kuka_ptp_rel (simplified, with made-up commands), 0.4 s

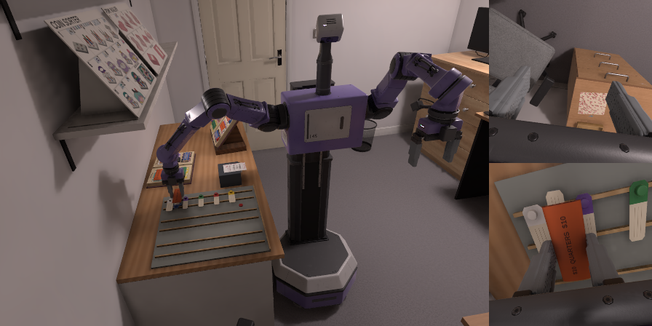R joints 136 41 -74 99 64 -52 -102, 126 -687 78, 0 0 -100, 1 100 0, 39. L joints 144 -4 15 54 30 -109 49, 588 139 410, 0 0 -100, 0 100 0, 94. Torso joints 739. Base. Camera 1293 -434 884, -86 5 -51, 10 99 -8

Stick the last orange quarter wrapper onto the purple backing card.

R: PTP_REL {A1 5.34, A2 9.43, A3 -11.64, A4 -4.91, A5 3.12, A6 -3.64, A7 -8.56}
R: GRIP(36.5)
L: PTP_REL {A1 -0.10, A2 -0.02, A3 0.01, A4 -0.20, A5 0.07, A6 -0.16, A7 0.09}
